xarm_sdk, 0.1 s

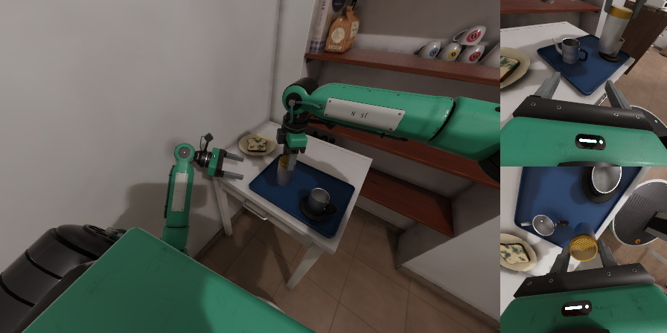R 552 102 191, 0 0 -100, -88 -48 0, 54. L 537 275 98, 41 -85 -33, -90 -44 0, 90. Base. Camera 129 37 556, 65 31 -69, 43 -90 0
right.set_servo_cartesian([552.2, 102.3, 191.1, -180.0, -0.3, -61.6])
right.set_gripper_position(417)
left.set_servo_cartesian([537.4, 275.5, 97.7, 179.5, -70.5, -63.4])
left.set_gripper_position(695)
base.move(0.0, 0.0, 0.0)

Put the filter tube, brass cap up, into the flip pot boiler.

right.set_servo_cartesian([546.1, 48.9, 213.2, -180.0, -0.3, -60.6])
right.set_gripper_position(340)
left.set_servo_cartesian([537.5, 284.8, 106.6, 179.8, -70.6, -63.7])
base.move(-0.1, 0.1, 0.0)
